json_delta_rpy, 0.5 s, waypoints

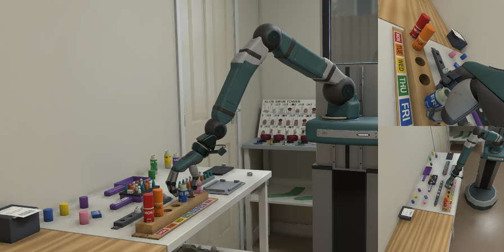R 522 -392 65, 5 -4 -100, 74 -66 6, 38, tips 15 20 124, 22 74 125, 4 73 126. Base. Camera 1925 463 487, -86 -50 -12, -50 86 -4

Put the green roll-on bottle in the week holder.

{"arm": {"position": {"x": -17.3, "y": -10.1, "z": 60.0}, "rotation": {"roll": -0.2, "pitch": -0.1, "yaw": -0.6}, "grip": 0.39, "thumb": {"thumb_x": 0.2, "thumb_y": -0.2, "thumb_z": 0.0}, "index": {"index_x": 0.0, "index_y": -0.2, "index_z": 0.0}, "middle": {"middle_x": 0.0, "middle_y": -0.2, "middle_z": 0.2}}}
